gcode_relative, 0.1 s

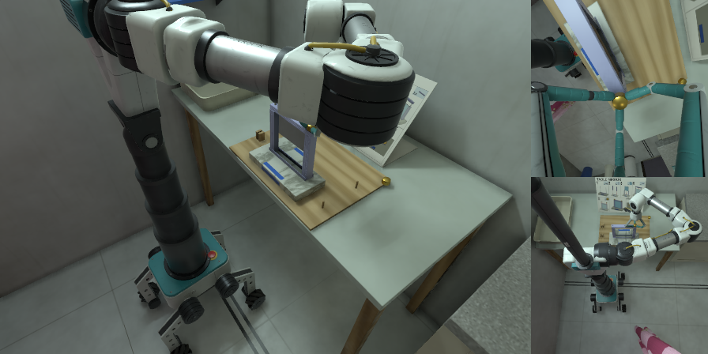R 367 -296 1039, 0 0 -100, 49 -87 0, 20, tips 0 -15 167, 15 9 167, -15 9 167. Base. Camera -144 -768 1530, 43 58 -69, 79 -61 -2

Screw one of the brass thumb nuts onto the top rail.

G91 G1 X0.2 Y-0.5 Z0.0 A-0.1 B-0.1 C-13.0 S5.5
